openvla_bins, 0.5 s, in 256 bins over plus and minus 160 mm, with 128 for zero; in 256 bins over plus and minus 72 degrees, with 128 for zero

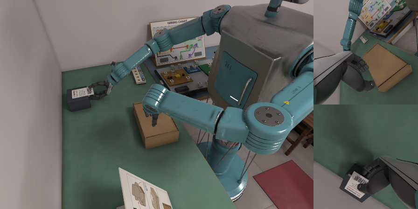R -366 -81 1049, -99 16 0, 11 70 70, 30, tips 15 24 124, 21 69 125, 4 69 126. L -21 57 747, -2 74 67, 30 65 -70, 41, tips 15 -19 124, 21 -75 126, 4 -75 125. Base. Camera 728, 1 -74 -67

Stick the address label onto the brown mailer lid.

128 128 128 128 128 128 35 128 135 128 128 122 128 128 120 128 128 128 128 128 128 128 110 128 128 128 128 128 128 128 128 128 128 128 128
